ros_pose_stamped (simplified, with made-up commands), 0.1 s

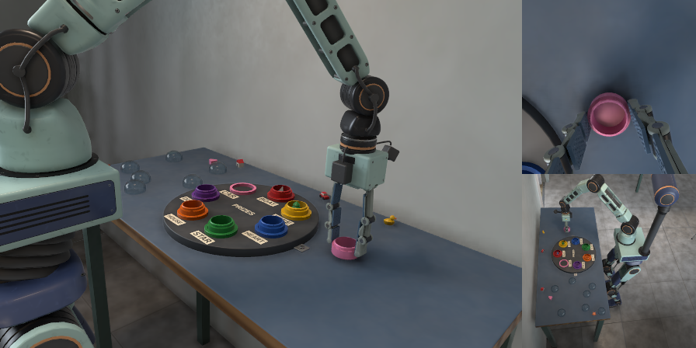R 468 -281 37, 1 0 -100, -2 -100 0, 52. Base. Camera -154 -673 412, 66 68 -33, 73 -69 4
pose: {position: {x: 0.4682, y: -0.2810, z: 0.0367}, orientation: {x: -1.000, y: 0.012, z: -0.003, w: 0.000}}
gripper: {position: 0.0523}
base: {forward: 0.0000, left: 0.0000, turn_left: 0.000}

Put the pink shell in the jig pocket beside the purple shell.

pose: {position: {x: 0.4699, y: -0.2674, z: 0.0597}, orientation: {x: -1.000, y: 0.012, z: -0.003, w: 0.000}}
gripper: {position: 0.0426}
base: {forward: 0.0000, left: 0.0001, turn_left: 0.000}
